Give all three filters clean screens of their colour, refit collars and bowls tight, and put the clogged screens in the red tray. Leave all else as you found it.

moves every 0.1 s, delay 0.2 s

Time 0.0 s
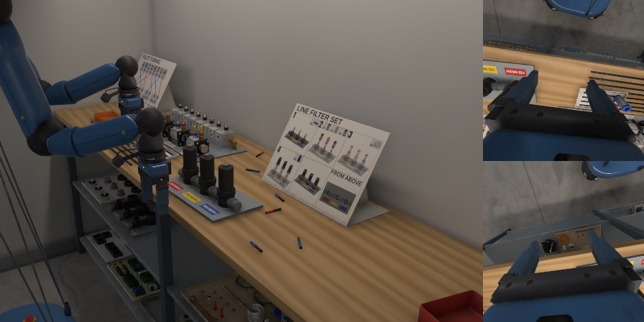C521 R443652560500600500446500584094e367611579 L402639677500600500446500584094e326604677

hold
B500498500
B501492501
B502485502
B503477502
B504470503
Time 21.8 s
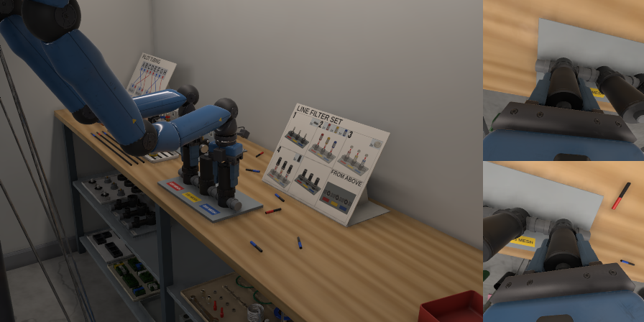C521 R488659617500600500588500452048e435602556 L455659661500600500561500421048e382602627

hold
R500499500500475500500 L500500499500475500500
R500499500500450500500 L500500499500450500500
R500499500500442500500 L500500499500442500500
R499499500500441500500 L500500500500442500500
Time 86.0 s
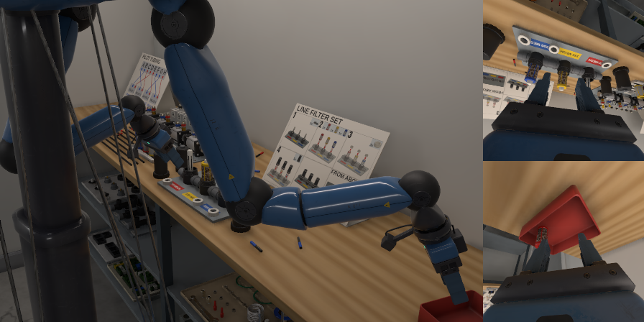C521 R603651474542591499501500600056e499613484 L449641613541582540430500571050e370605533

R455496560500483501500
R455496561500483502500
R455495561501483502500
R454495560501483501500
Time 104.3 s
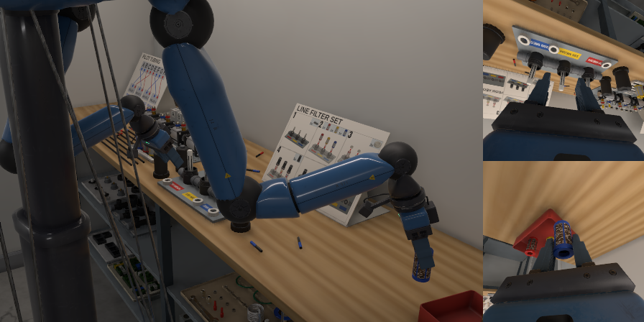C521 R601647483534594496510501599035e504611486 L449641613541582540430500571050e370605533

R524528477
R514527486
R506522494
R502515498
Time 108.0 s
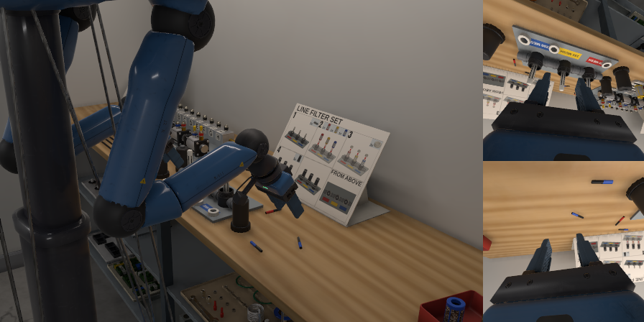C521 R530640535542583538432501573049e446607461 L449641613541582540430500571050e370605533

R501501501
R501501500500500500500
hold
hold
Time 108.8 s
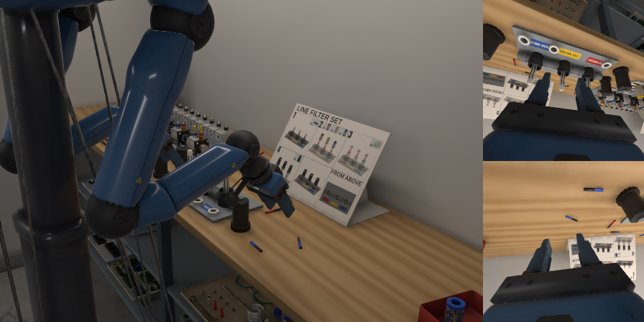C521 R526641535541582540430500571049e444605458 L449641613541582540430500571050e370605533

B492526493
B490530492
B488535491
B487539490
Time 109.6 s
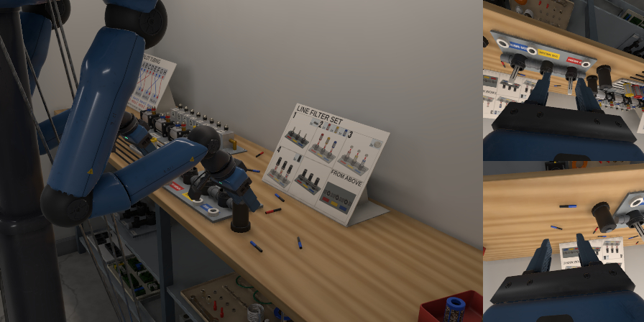C521 R501641544543582538434500575049e413605472 L428640626543582538434500575050e343605551

B485545488
B486545488
B486543489
R501500500 B487540490
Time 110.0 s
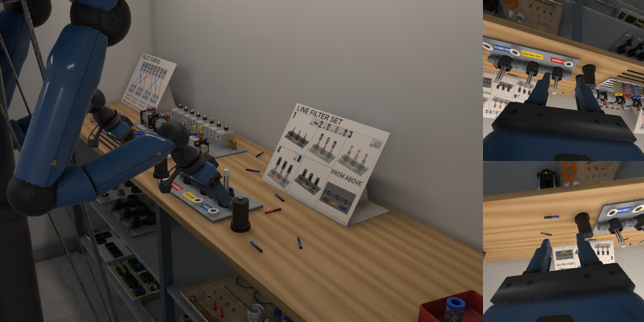C521 R485641550544582536436500577049e398605480 L415641635544582537436500577050e330605561

B488536491
B490532491
B491528492
B493523494
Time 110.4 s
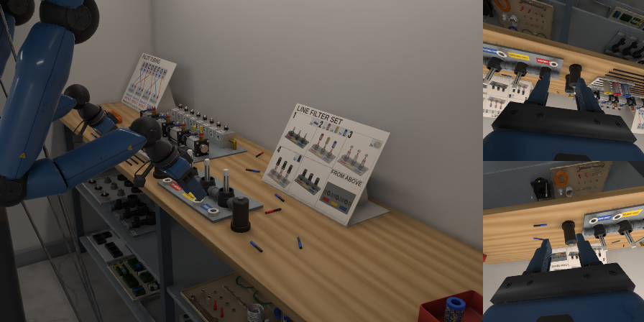C521 R470640557545582535438500579049e380605490 L402641644545582535438500579050e315605573

B494517496
B496511497
B498506498
hold
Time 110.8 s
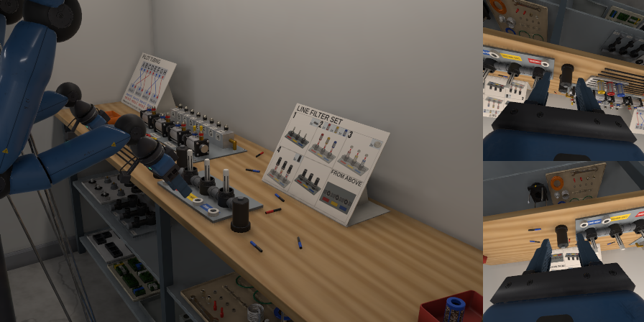C521 R461640562546582534440500580049e370605495 L395641649546582534440500580050e306605580

hold
hold
hold
hold
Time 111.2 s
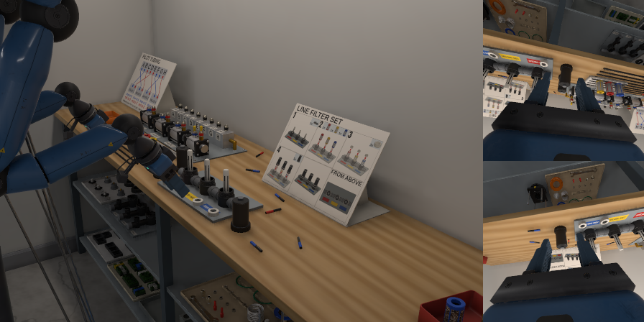C521 R460641562546582534440500580049e369605496 L394641650546582534440500580050e305605581

L502503519498494503510
L506507538495488506500
L510510552492484508500
L512512560491481509500
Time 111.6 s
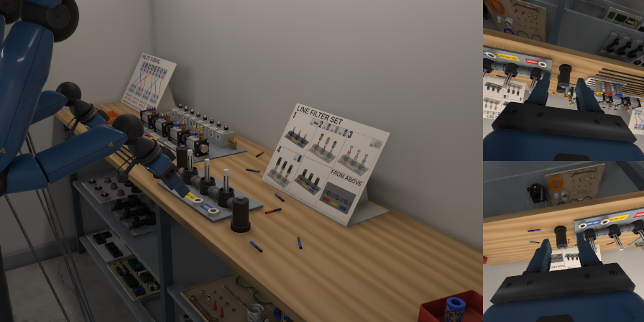C521 R460640562546582534440500580049e369605496 L394641653543583535437500578050e309607582

L512512563490479509500
L510512563489479508500
L510511563489480507500
L510511561489480506500
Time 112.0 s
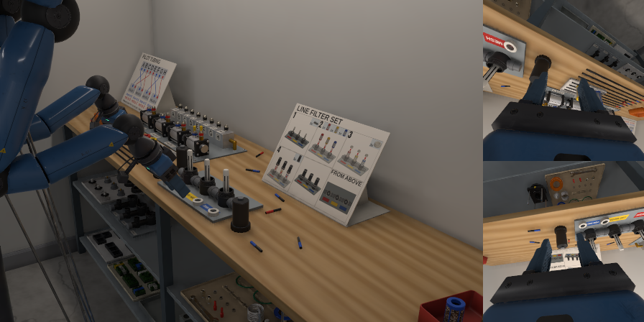C521 R460641562546582534440500580049e369605496 L400647681521593531416501554060e340616609

L512510559489480505500
L512510557488480504500
L512509552489482503500
L511508546491485502500
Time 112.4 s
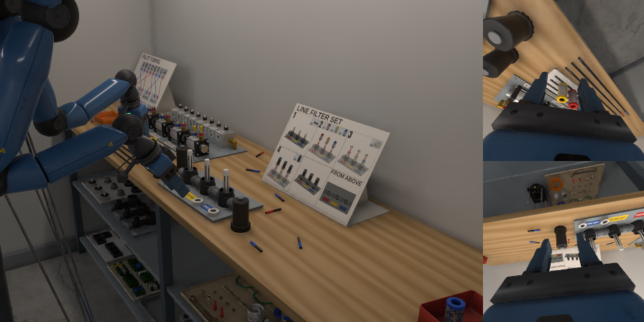C521 R460641562546582534440500580049e369605496 L404652709505598517403500526060e359608637

L509507540492487501500
L507505531494489500500
L505504521496492500500
L503502510
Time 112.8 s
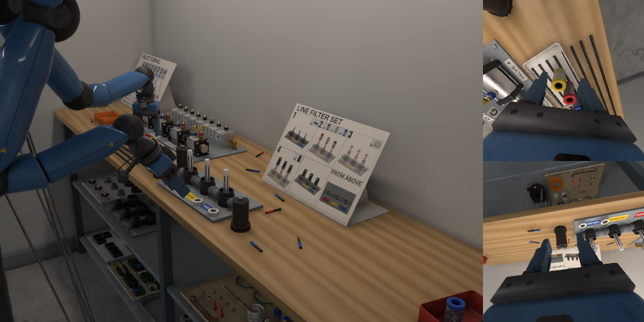C521 R460641562546582534440500580049e369605496 L407655727500600504400500506060e367596655

L502500502
hold
hold
hold
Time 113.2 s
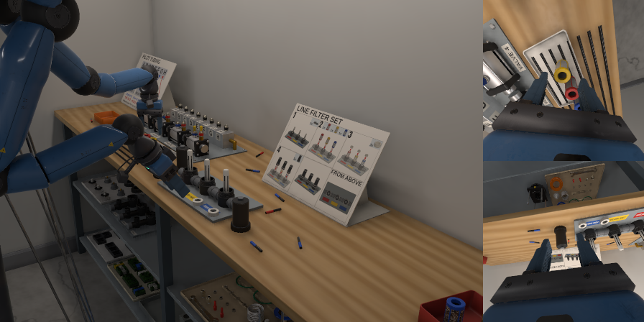C521 R460641562546582534440500580049e369605496 L409656733500600500400500498060e370589663

hold
hold
L501500499
hold
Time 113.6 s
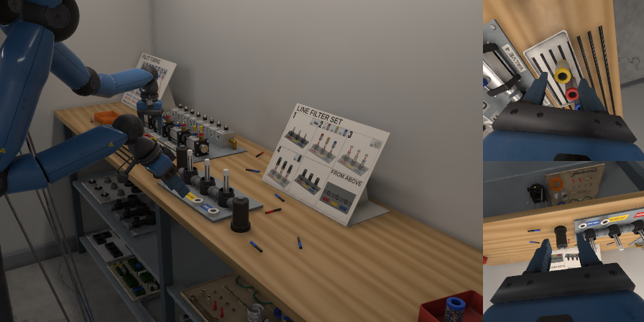C521 R460641562546582534440500580049e369605496 L409657733500600500400500499060e370589663

hold
hold
L500510500
L500521500
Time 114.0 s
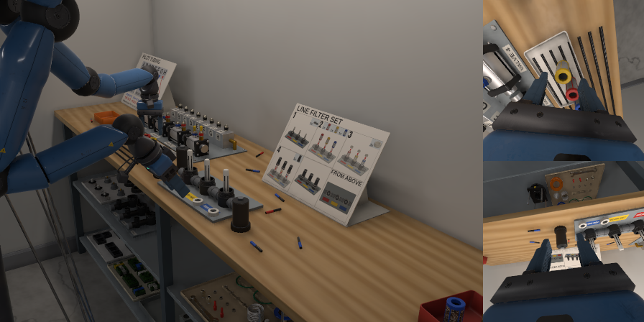C521 R460641562546582534440500580049e369605496 L409657732500600500400500499060e370589663

L500525500
L500526501
L500522501
L500515500
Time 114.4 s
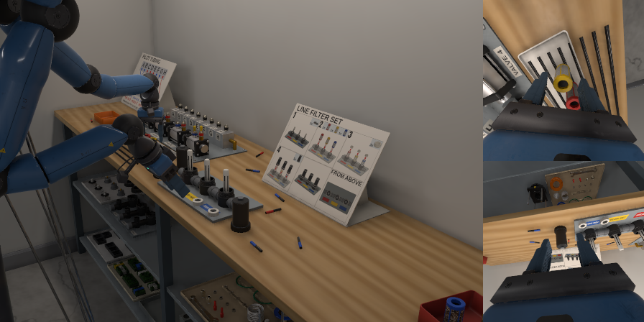C521 R460641562546582534440500580049e369605496 L409667732500600500400500499060e371586665

L500508499
hold
hold
L500500500500500500466
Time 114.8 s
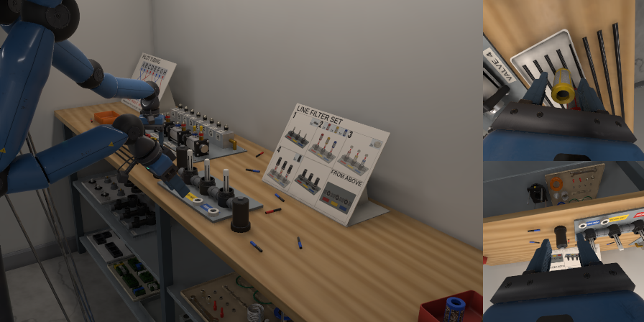C521 R460641562546582534440500580049e369605496 L409672732500600500400500499060e372584667

hold
hold
hold
hold
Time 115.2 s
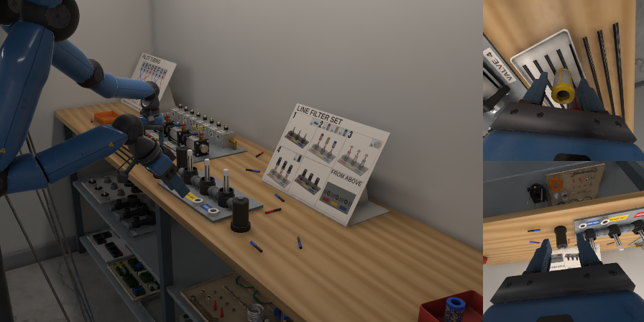C521 R460641562546582534440500580049e369605496 L409672732500600500400500499054e373584667

hold
hold
hold
L501483500
L503467497500501499500
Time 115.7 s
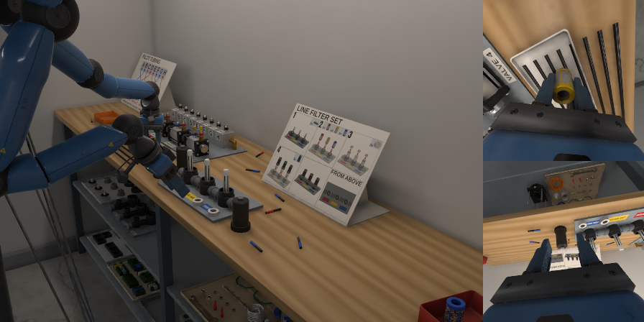C521 R460641562546582534440500580049e369605496 L409672732500600500400500499036e373584667

L510464483500505500500
L519466468500509500500
L526467457499513500500
L530469451499515501500
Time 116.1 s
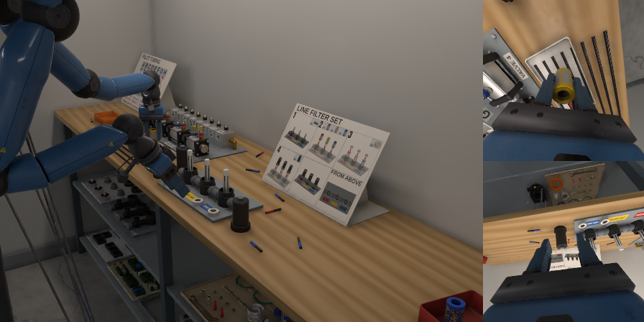C521 R460641562546582534440500580049e369605496 L412659728500600501400500504036e371591661

L532470450499515501500
L532471449499515500500
L533475448499515500500
L534480446499515500500
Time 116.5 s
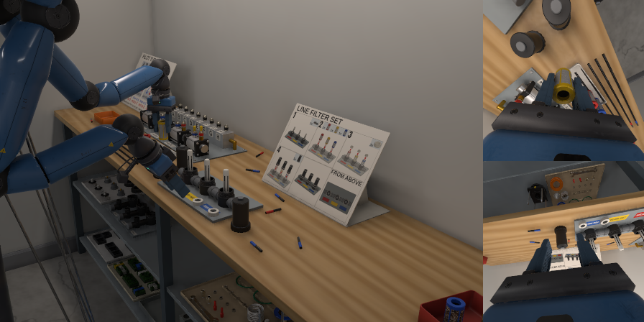C521 R460641562546582534440500580049e369605496 L428644704500600501404500528036e374599646

L535483445499515500500
L535485445500515500500
L536488445500515499500
L536491444500515499500
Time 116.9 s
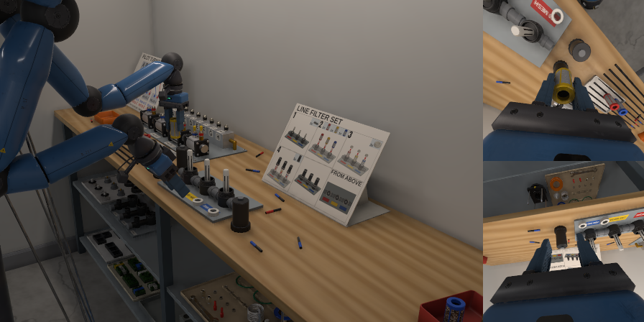C521 R460641562546582534440500580049e369605496 L441636684500600500411500546036e379600639

L536494444500515500500
L535498445499515501500
L534501446499515500500
L532504449499514500500
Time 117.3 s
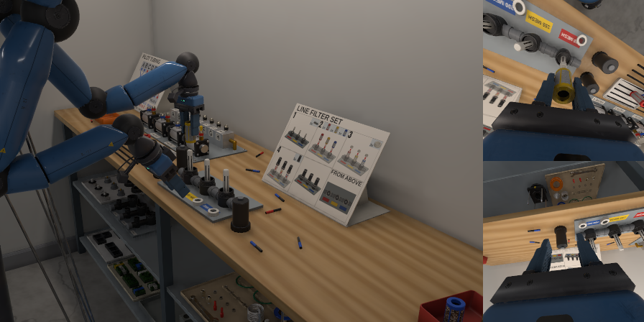C521 R460641562546582534440500580049e369605496 L459633656500600501426499568036e389598627

L524510461499511500500
L515513475500508499500
L507509489500504499500
hold
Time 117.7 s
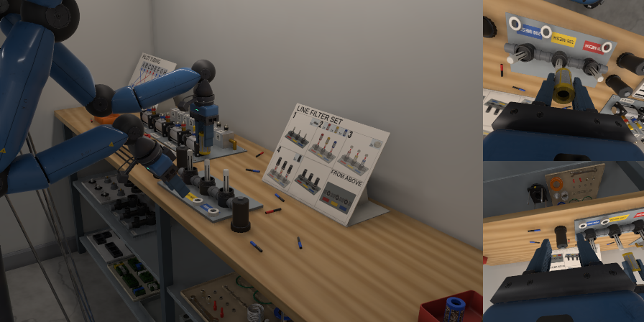C521 R460641562546582534440500580049e369605496 L471637639500600500439500579036e395595621

hold
hold
L500504500
L500508500
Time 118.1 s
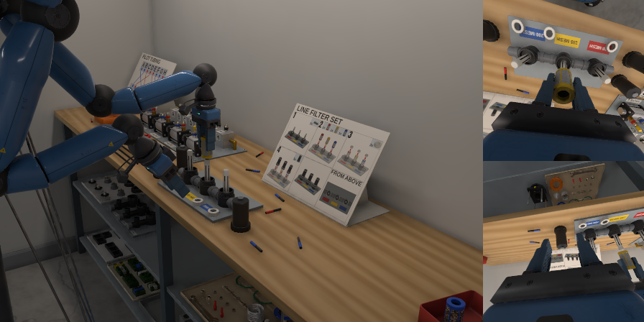C521 R460641562546582534440500580049e369605496 L471638639500600500440500580036e395595620

L500510500
L500512500
L500518500
L500524500
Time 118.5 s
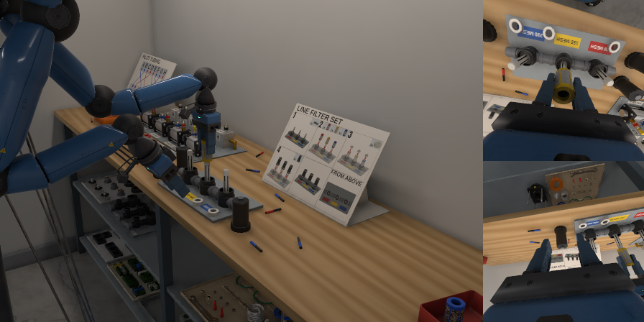C521 R460641562546582534440500580049e369605496 L471643639500600500440500580036e394595620

L500527500
L500526499
L500521499
L500516500
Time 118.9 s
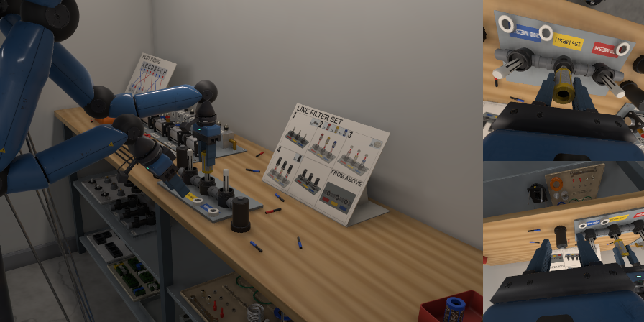C521 R460641562546582534440500580049e369605496 L471652639500600500440500580036e394596620

L500513500
L500510500
L500505500
hold
